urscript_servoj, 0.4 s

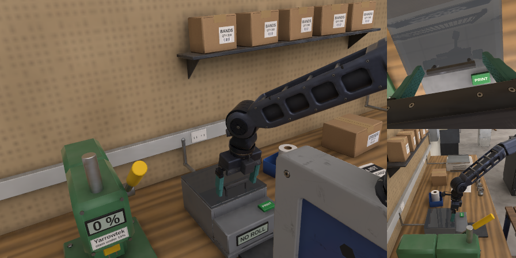R joints -80 38 33 86 -29 52 31, -18 746 1034, 0 20 -98, 100 0 0, 110. Camera -429 153 1508, 40 84 -37, 88 -46 -8
servoj([-1.3974, 0.6704, 0.5676, 1.5029, -0.5054, 0.9009, 0.5403])
rq_move(1)

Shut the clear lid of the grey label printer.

servoj([-1.3749, 0.6241, 0.6036, 1.4865, -0.4832, 0.9660, 0.5241])
